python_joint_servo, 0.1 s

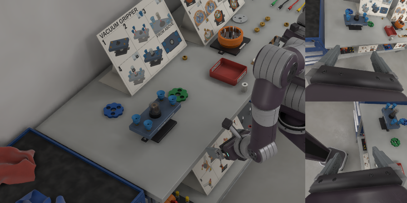R joints -1 42 -2 127 68 49 -1, 362 -28 237, -13 69 -71, 89 40 23, 94. L joints 111 16 35 130 70 52 5, 160 389 250, 80 -1 -61, 7 -99 10, 94. Torso joints 859. Base. Camera -700 1046 1432, 66 -33 -68, -51 -86 -8
right.servo_j([-0.017, 0.729, -0.038, 2.214, 1.185, 0.848, -0.015])
right.gripper.move(0.094)
left.servo_j([1.942, 0.275, 0.620, 2.277, 1.216, 0.909, 0.095])
left.gripper.move(0.094)
torso.move(0.859)
base.move(0.000, 0.000, 0.000)

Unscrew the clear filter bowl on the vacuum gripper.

base.move(0.006, 0.054, 0.001)
